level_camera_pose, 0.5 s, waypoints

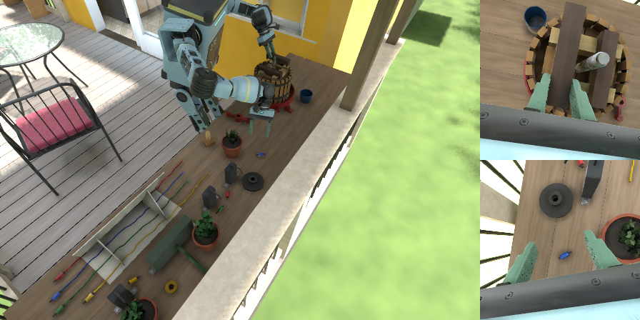R 95 954 934, -11 88 -46, -97 0 23, 70. L 189 861 1489, 39 88 -28, -58 0 -82, 29. Base. Camera 1168, 0 78 63, 100 0 0
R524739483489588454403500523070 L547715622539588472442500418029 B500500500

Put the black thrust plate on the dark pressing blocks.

R522761455474587459416500554070 L547715622539588472442500418000
